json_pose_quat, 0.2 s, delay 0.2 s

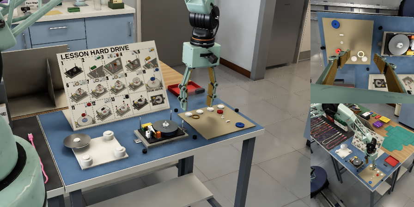R 931 134 71, -3 0 -100, -87 49 3, 100. Base. Camera -110 -517 665, 69 57 -44, 64 -77 0
{"arm": {"position": [0.931, 0.134, 0.071], "rotation": [0.012, 0.506, -0.862, -0.008], "gripper": 0.100}, "base": [0.000, 0.000, 0.000]}

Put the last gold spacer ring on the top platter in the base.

{"arm": {"position": [0.934, 0.133, 0.058], "rotation": [-0.002, 0.514, -0.858, -0.001]}}
